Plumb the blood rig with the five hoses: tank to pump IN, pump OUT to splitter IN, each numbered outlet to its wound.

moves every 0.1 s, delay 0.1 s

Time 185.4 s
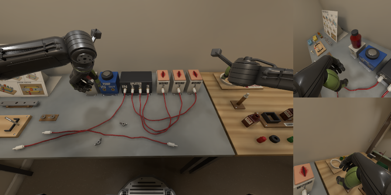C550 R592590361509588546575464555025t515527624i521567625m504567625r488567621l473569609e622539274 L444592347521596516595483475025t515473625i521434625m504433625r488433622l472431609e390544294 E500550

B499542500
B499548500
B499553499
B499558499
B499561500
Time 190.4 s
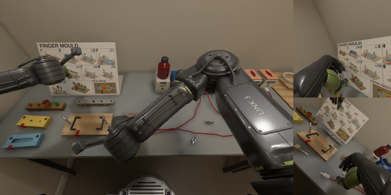C550 R473620301492600500478498598025t515527624i521567625m504567625r488567621l473569609e546555316 L409590362491588546575536445025t515473625i521434625m504433625r488433622l472431609e377548273 E500550

R495510496500498501500e498521497
R499505498500499500500
R500501499
hold
R501499499
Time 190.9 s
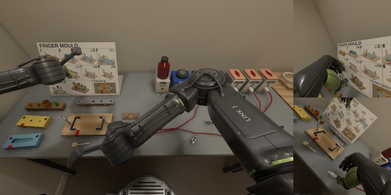C550 R470626299493600498474500596025t515527624i521567625m504567625r488567621l473569609e545565315 L409590362491588546575536445025t515473625i521434625m504433625r488433622l472431609e377548273 E500550

hold
hold
R502499499 L502498499
R503499499 L503498499
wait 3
R501503500
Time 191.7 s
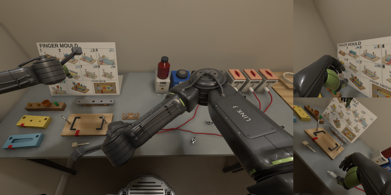C550 R470626299493600498474500596025t515527624i521567625m504567625r488567621l473569609e545565315 L410590362491588546575536445025t515473625i521434625m504433625r488433622l472431609e377547273 E500550

R500509500e502514498
R500516500e504525496
R500521501e506530494
R500521500e505530492
R500519500e505527492
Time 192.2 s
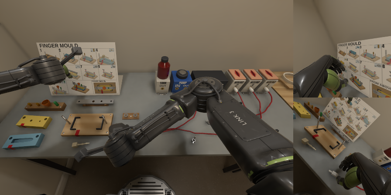C550 R470633300493600498474500596025t515527624i521567625m504567625r488567621l473569609e547574313 L410590362491588546575536445025t515473625i521434625m504433625r488433622l472431609e377547273 E500550

R501513499e505521493
R501507499e504514495
R501502499
hold
hold
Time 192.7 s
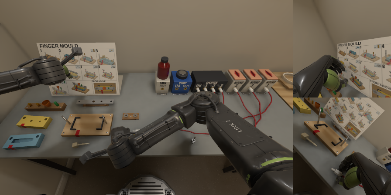C550 R470640300493600498474500596025t515527624i521567625m504567625r488567621l473569609e549584310 L410590362491588546575536445025t515473625i521434625m504433625r488433622l472431609e377548274 E500550

R498501498500501501500t500504500i500496500m500495500r500496500l500495500e498507497
R497503497500502501500e497512495
R498504498t500504500i500496500m500495500r500496500l500495500e498512494
R500505499t500504500i500495500m500495500r500495500l500494500e500511494
Rt500504500m500495500l500494500e501506497
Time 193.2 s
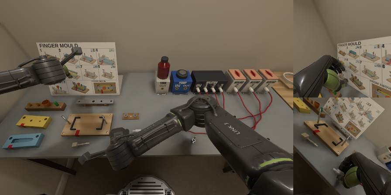C550 R469642300492600498475500597017t515531624i521563625m504562625r488563621l473564610e549588308 L410590362491588546575536445025t515473625i521434625m504433625r488433622l472431609e377547274 E500550

Rt500499500i500495500r500495500l500494500
Ri500495500m500501500r500495500l500494500
Rt501514496i499494498m500498499l500498500
Rt503528489i499489495m500495497r500497500
Rt505538482i499485492m500491496
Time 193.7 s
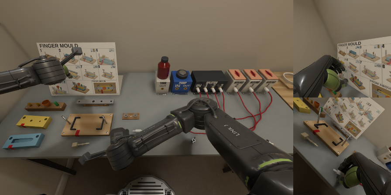C550 R469642300492600498475500597013t515531624i521558626m504559625r488556622l472556610e549589307 L410590362491588546575536445025t515473625i521434625m504433625r488433622l472431609e377547274 E500550

Rt505534484i499482492
hold
Rl500499500
Rt504533484i499480492m501489496r500499500
hold
